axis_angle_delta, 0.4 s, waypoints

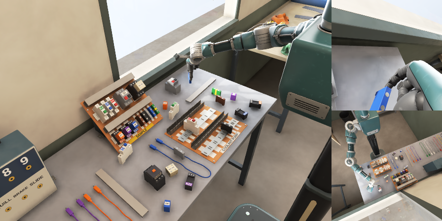R 694 -275 77, 0 0 -100, 71 -71 0, 32, tips 15 14 124, 15 78 125, 6 45 63, -10 42 56, -22 42 51. Base. Camera -31 739 883, 51 -56 -65, -76 -65 -3

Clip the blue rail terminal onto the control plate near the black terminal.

position: -0.6 -0.6 0.2; rotation: 0.62 -0.77 -0.17 0.4; gripper: 1.7; thumb: 0.1 1.7 -0.2; index: 0.2 -1.6 -0.2; middle: 0.0 0.0 0.0; ring: -0.1 0.1 -0.1; little: 0.0 0.0 0.0
base: -4.5 -4.5 -0.1
